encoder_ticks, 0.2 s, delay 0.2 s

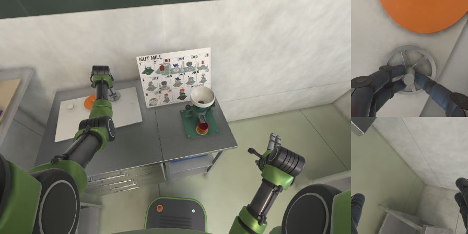R joints 29 -21 141 0 -109 -1, 388 -391 107, 69 -38 -62, 55 -30 78, 126, tips 0 -75 146, 12 74 147, -12 74 147. L joints 18 42 51 -12 -55 -161, 737 452 34, 0 0 -100, 83 55 0, 11, tips 0 16 146, 12 -14 147, -12 -11 147. Torso joints 685. Base. Camera 104 5 778, 54 4 -84, 7 -100 0
2382,1814,3649,2049,813,2042,126,0,-75,146,12,74,147,-12,74,147,2251,2531,2628,1908,1423,218,11,0,16,146,12,-14,147,-12,-11,147,685,0,0,2048

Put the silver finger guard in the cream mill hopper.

2382,1814,3649,2049,813,2042,126,0,-75,146,12,74,147,-12,74,147,2251,2531,2628,1908,1424,218,0,0,10,144,12,-9,145,-12,-7,145,685,0,0,2048
